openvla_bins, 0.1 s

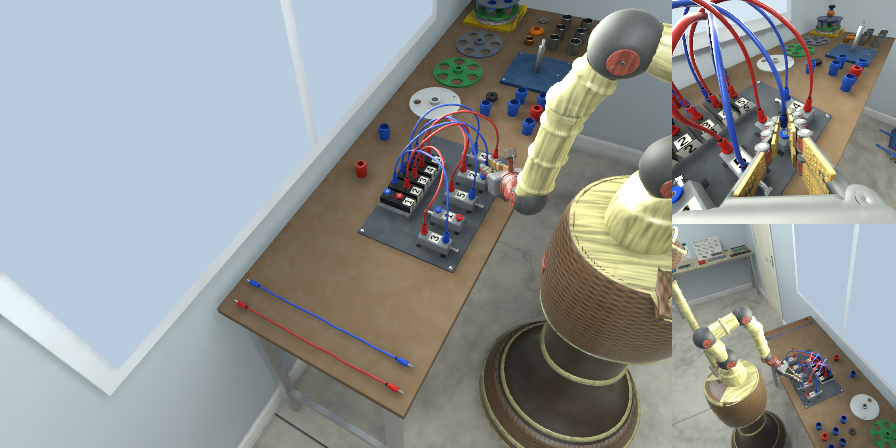R 434 -161 1421, -6 -36 93, 98 -18 -1, 12. Base. Camera 2012, -11 -62 -78

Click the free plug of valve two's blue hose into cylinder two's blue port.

127 129 130 128 128 128 0 128 128 128
